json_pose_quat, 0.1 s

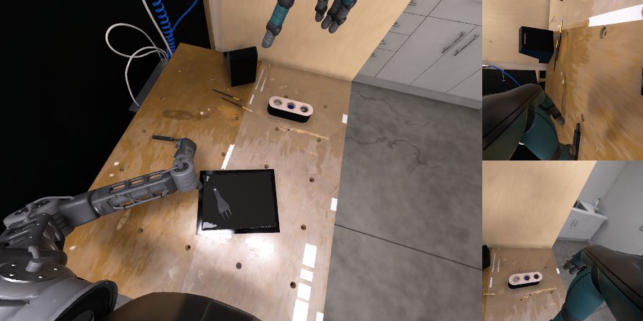R 538 24 559, 5 12 -99, 78 -63 -4, 96, tips 15 -12 123, 21 106 124, 4 106 125, -13 107 122. L 432 350 78, 10 74 -67, -99 13 0, 21, tips 15 -22 124, 15 -72 125, 7 -44 74, -10 -41 66. Camera 213 17 758, 35 11 -93, 30 -95 0
{"right": {"position": [0.538, 0.024, 0.559], "rotation": [0.045, -0.901, -0.429, -0.048], "gripper": 0.096, "thumb": [0.015, -0.012, 0.123], "index": [0.021, 0.106, 0.124], "middle": [0.004, 0.106, 0.125], "ring": [-0.013, 0.107, 0.122]}, "left": {"position": [0.432, 0.350, 0.078], "rotation": [0.307, -0.604, 0.685, 0.269], "gripper": 0.021, "thumb": [0.015, -0.022, 0.124], "index": [0.015, -0.072, 0.125], "middle": [0.007, -0.044, 0.074], "ring": [-0.010, -0.041, 0.066]}}

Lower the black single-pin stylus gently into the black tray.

{"left": {"position": [0.459, 0.395, 0.077], "rotation": [0.289, -0.647, 0.644, 0.289], "thumb": [0.014, -0.021, 0.124], "index": [0.015, -0.071, 0.125], "middle": [0.007, -0.044, 0.075]}}
